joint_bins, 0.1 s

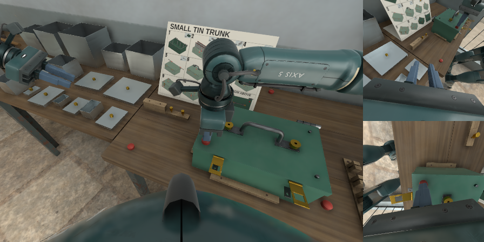R joints 89 30 -87 116 -89 92 4, 366 -67 939, 1 0 -100, 99 -13 1, 0. L joints 84 60 -83 58 141 -87 91, 535 350 997, 8 -81 -58, -100 -9 -1, 24. Torso joints 359. Base. Head 0 48. Camera 105 0 1286, 67 0 -74, 0 -100 0

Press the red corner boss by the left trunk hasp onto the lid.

133 134 133 133 135 133 128 0 128 134 125 150 117 139 136 78 128 128 128 128 128 128
